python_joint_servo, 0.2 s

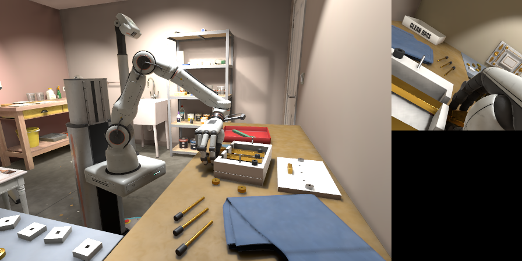R joints -39 18 109 -82 109 106, 512 111 39, 12 -31 -94, 9 -94 33, 32, tips 23 48 174, 34 94 178, 6 107 178, -14 52 147, -26 48 88. Torso joints 375. Base. Camera 931 -649 385, -54 81 -24, 84 55 -2
arm.servo_j([-0.680, 0.305, 1.896, -1.429, 1.897, 1.846])
arm.gripper.move(0.032)
arm.move_thumb(0.023, 0.048, 0.174)
arm.move_index(0.034, 0.094, 0.178)
arm.move_middle(0.006, 0.107, 0.178)
arm.move_ring(-0.014, 0.052, 0.147)
arm.move_little(-0.026, 0.048, 0.088)
torso.move(0.375)
base.move(0.000, 0.000, 0.000)

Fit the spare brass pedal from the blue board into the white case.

arm.servo_j([-0.672, 0.289, 1.905, -1.408, 1.868, 1.831])
arm.gripper.move(0.037)
arm.move_thumb(0.023, 0.040, 0.175)
arm.move_middle(0.006, 0.105, 0.178)
arm.move_ring(-0.014, 0.052, 0.148)
arm.move_little(-0.026, 0.048, 0.089)
